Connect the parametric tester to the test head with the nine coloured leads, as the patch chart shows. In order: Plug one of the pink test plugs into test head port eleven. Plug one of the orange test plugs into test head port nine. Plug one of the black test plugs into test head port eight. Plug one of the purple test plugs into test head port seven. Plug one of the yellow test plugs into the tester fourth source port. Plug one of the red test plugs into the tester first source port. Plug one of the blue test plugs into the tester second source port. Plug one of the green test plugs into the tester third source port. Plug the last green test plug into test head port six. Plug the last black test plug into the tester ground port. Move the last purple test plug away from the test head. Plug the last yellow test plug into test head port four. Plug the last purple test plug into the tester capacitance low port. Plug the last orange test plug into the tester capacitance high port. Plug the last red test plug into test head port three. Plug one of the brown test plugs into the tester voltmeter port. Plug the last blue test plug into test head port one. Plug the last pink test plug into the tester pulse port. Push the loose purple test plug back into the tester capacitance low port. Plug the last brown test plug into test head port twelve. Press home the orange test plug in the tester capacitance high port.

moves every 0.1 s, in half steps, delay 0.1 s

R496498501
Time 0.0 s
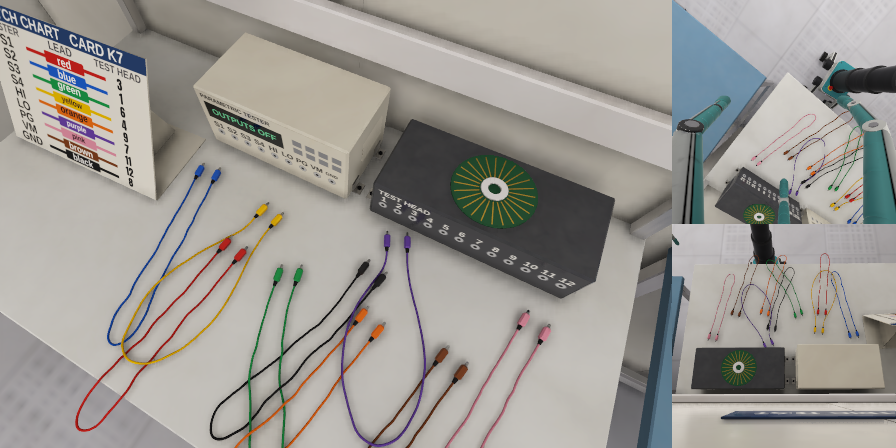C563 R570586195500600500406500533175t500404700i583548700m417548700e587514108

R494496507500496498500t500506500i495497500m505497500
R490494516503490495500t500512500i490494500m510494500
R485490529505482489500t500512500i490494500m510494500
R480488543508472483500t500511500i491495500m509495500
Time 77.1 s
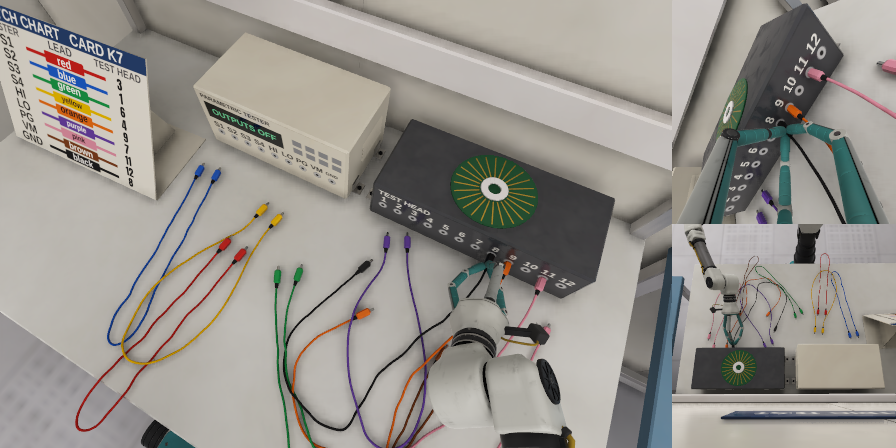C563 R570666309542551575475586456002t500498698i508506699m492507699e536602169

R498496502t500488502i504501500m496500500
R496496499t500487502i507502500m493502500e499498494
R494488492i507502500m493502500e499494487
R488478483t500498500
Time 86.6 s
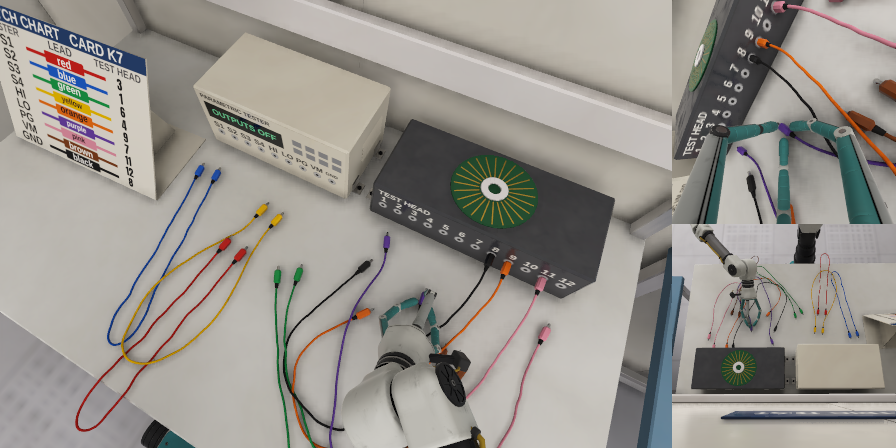C563 R540674295538567564466574442023t500482699i515509699m484509699e535600166

R495404458500496500500
R502422445500492500500m498501500
R513470443498488500500
R515516462498486502500
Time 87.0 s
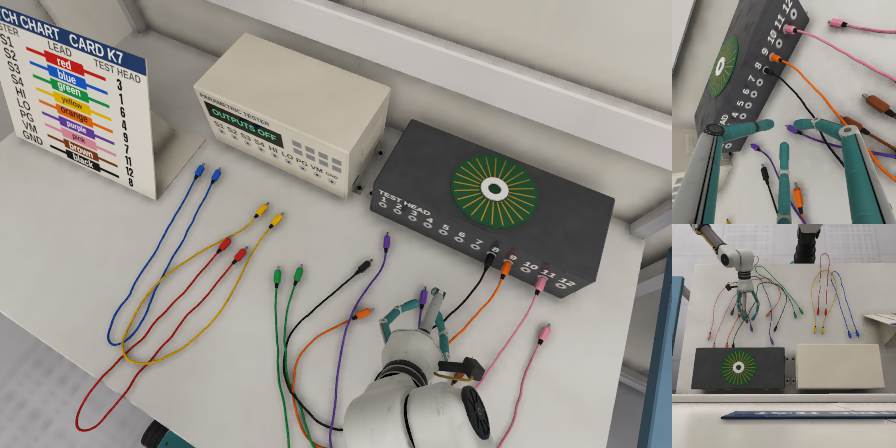C563 R540661290536567565467574442035t500476699i520512699m480512699e533602157

R510540494
R502538511
R495524513
hold
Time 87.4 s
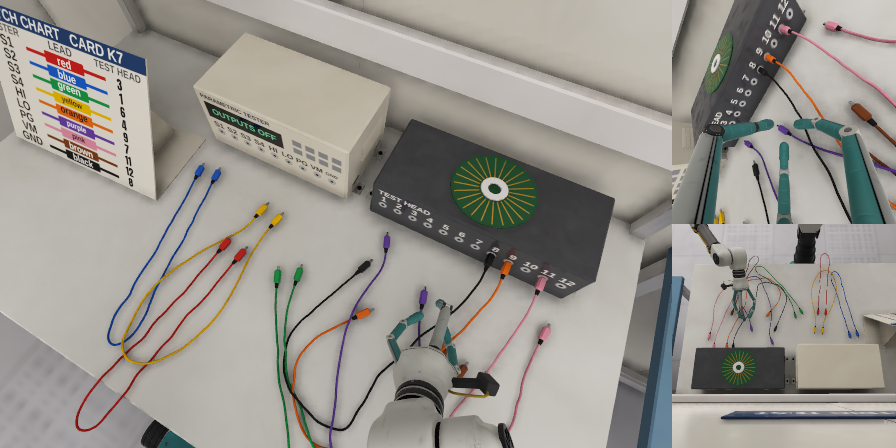C563 R541665286532568566470573439035t500476699i520512699m479512699e531605151

R496500501
hold
hold
R498502510500492498500t500505500i496498500m503498500
R499510522500484498500
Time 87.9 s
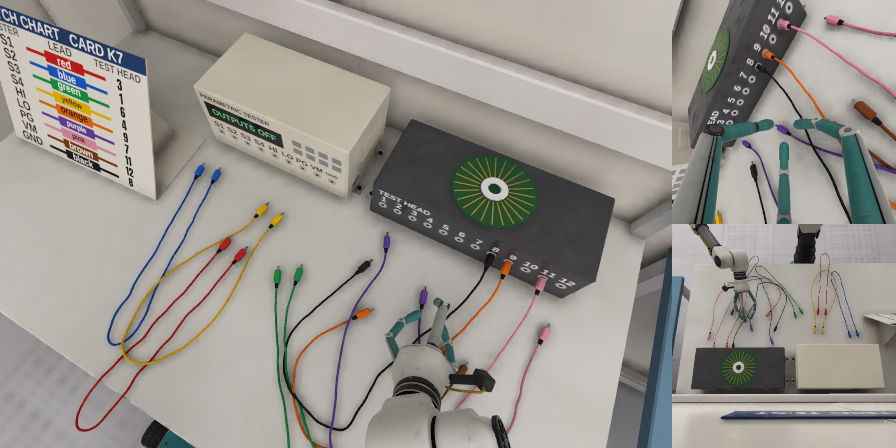C563 R541667287532568566470573439035t500476699i520512699m479512699e532605152

R500518537500476500500m503498500
R500522543500472500500t500502499i497498499m502498499
R500526537500474500500t500506498i492495498m508495498
R500532527500480500500t500501500i499499500m501500500
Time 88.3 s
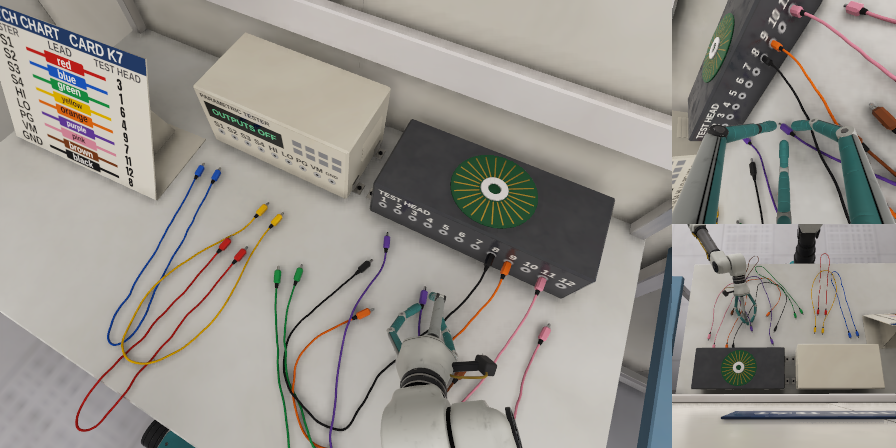C563 R541670292525568569477573436026t500481699i516510699m483510699e533604155

R499534514t500503499i496498499m504498499
R496532507t500497502i504502502m497502502
R495522503t500498501
Rt500499501i500500501m499500501
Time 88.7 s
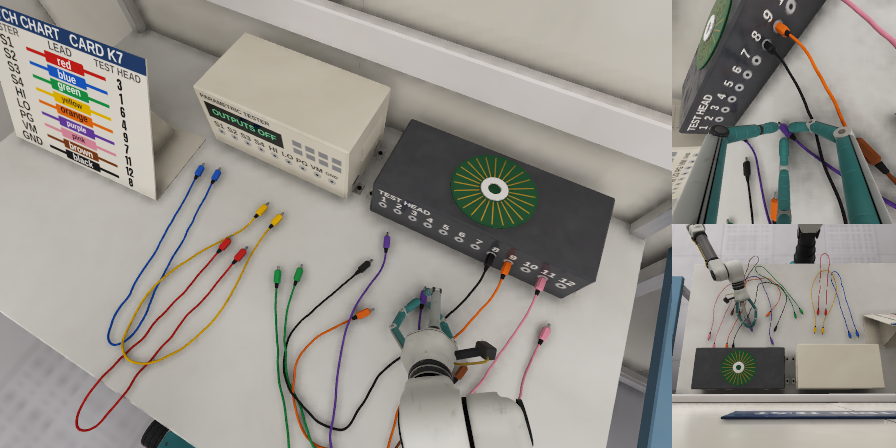C563 R541675296519568570483573434018t500484698i512507698m487508698e534604158

Rt500505500i496498500m504498500
R496502499
R496502499t500505500i496498500m504498500
R496502499t500505500i499500500m500501500
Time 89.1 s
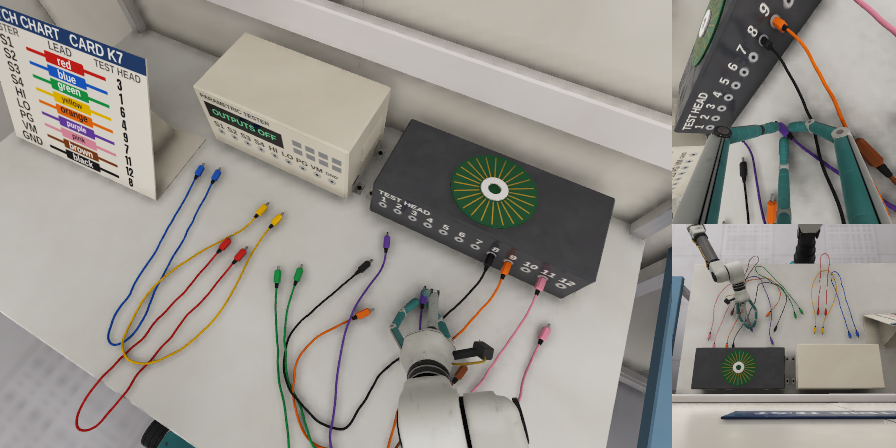C563 R541677296519568571483573434015t500486699i512507700m487507699e534604159

Rt500501500i498500500m501500500
Rt500504498i492497497m507497498
Rt500507497i487494495m512494496
hold
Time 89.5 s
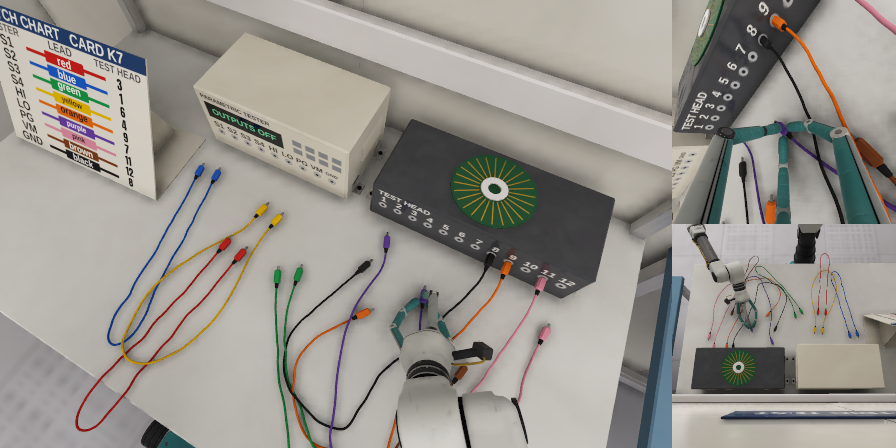C563 R541677296519568571483573434011t500490699i511505700m488505699e534604159

hold
R496480499
R497460497
R501428496502504498500
R507410495502508498500
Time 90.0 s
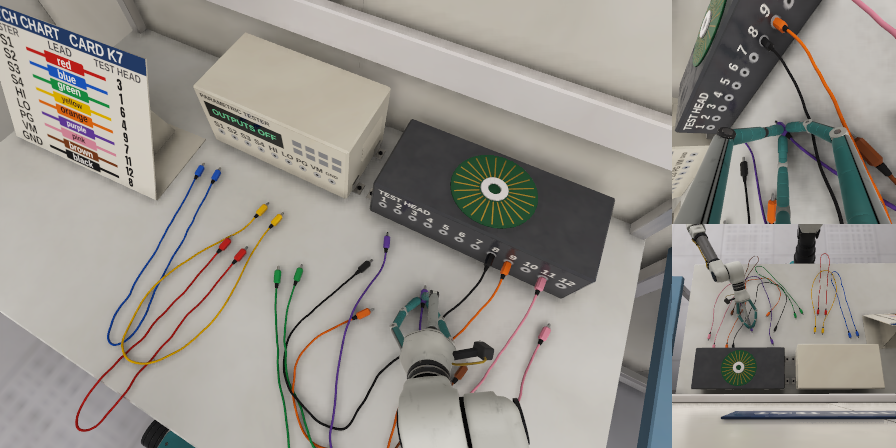C563 R541675296519568571483573434008t500492698i510504699m489504699e534604158

R523416497504518499500
R541436499505528497500
R554472504507534497500
R558502513507534497500
